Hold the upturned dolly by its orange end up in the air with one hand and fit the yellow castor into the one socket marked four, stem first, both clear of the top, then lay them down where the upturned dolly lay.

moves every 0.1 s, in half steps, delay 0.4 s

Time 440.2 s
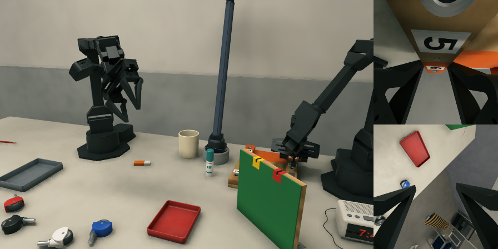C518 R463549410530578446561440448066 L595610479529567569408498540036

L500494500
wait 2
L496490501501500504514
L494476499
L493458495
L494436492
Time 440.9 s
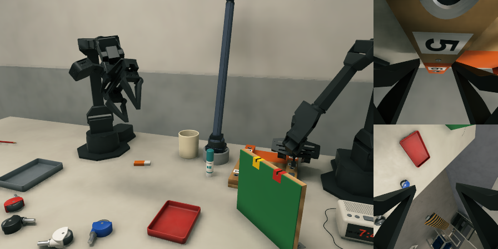C518 R463549410530578446561440448066 L596610479530567568409498542052

L490416488500502503500
L490398485
L491384482
L492376481
L493378482
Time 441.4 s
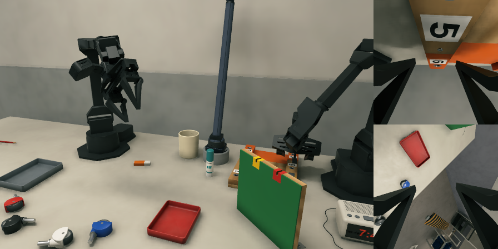C518 R463549410530578446561440448066 L596604478530567568409498541066

L494394487
L495416491
L495446494
L495468497501502504500
hold
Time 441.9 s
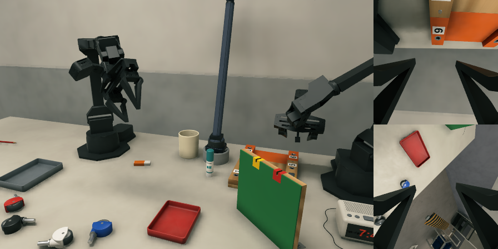C518 R463549410530578446561440448066 L595584475530567568409499542066

hold
hold
hold
hold
hold
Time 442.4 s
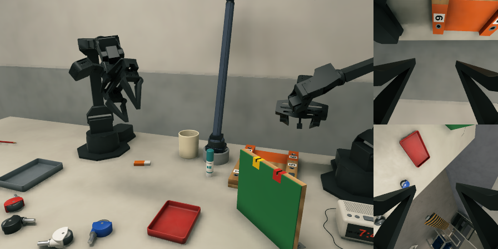C518 R463549410530578446561440448066 L595575474531567567410498543066

hold
hold
hold
hold
hold
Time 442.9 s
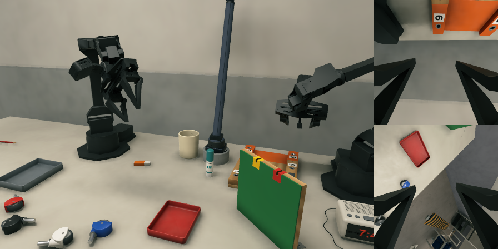C518 R463549410530578446561440448066 L595575474531567567410498543066

hold
hold
hold
hold
hold
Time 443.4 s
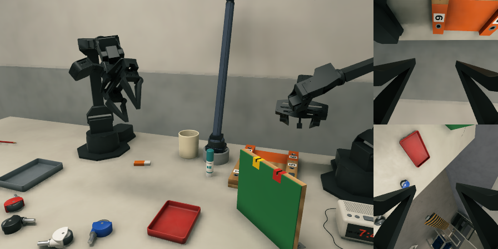C518 R463549410530578446561440448066 L595575474531567567410498543066

done
